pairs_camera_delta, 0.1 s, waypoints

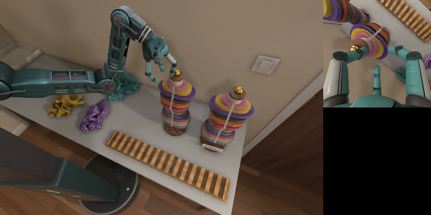R 7 -141 647, 30 62 73, -90 -8 44, 57, tips 0 -34 152, 33 19 152, -33 19 153. Base. Camera 1692, -6 -57 -82

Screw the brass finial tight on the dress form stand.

position x=+19 y=-16 z=+9 rotation rx=+0.3 ry=+0.9 rz=+2.0 grip=+3 thumb thumb_x=+0 thumb_y=-5 thumb_z=+1 index index_x=+0 index_y=+0 index_z=+0 middle middle_x=-1 middle_y=+0 middle_z=+0 | base forward=+0 left=+0 turn_left=+0.0
